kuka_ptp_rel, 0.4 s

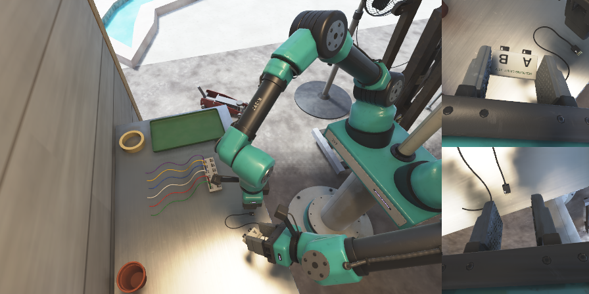R joints -16 50 82 157 -57 49, 646 8 83, -1 0 -100, -33 -94 0, 37. L joints 0 36 99 79 24 28, 680 128 123, 59 -61 -53, -81 -42 -41, 54. Camera 823 278 774, -19 -57 -80, -94 34 -2

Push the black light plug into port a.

R: PTP_REL {A1 -0.03, A2 4.15, A3 -1.08, A4 -0.62, A5 3.04, A6 1.87}
L: PTP_REL {A1 3.50, A2 -3.76, A3 5.06, A4 11.28, A5 -0.26, A6 -16.09}
L: GRIP(43.9)
